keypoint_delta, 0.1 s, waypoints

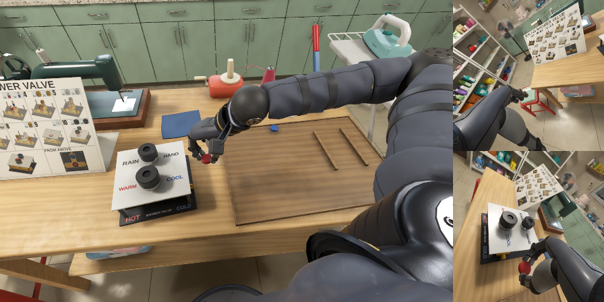R -55 440 349, 0 100 0, -89 1 45, 22, tips 15 26 124, 24 64 125, 6 63 125, -10 43 56, -22 41 51. L -524 276 -102, 0 100 0, 65 0 -76, 96, tips 15 12 123, 21 -106 124, 4 -106 125, -13 -107 122, -28 -104 102. Base. Head -30 50. Camera 589, 0 77 64, 100 0 0

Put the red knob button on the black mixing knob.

R473494495485500504512500497t501517496i499491498m500492497r500499500l501498502 L500500499499501500500500501t500500500 B500500500 E502500
